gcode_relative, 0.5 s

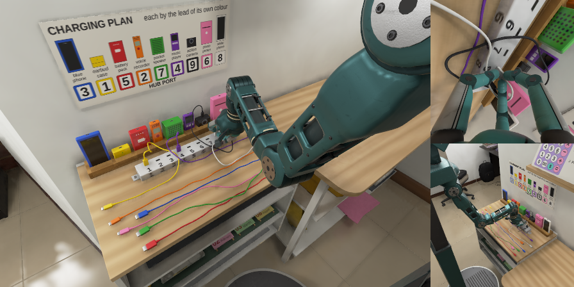R 555 -99 61, 67 0 -74, 74 0 67, 9, tips 0 -15 153, 10 6 151, -10 6 151. Base. Camera 10 283 592, 61 -42 -67, -55 -83 1

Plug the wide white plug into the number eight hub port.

G91 G1 X0.4 Y0.5 Z-9.4 A0.0 B0.0 C0.0 S6.1
M100 (index) 2.4 1.2 1.7
M100 (middle) -3.9 1.4 2.0
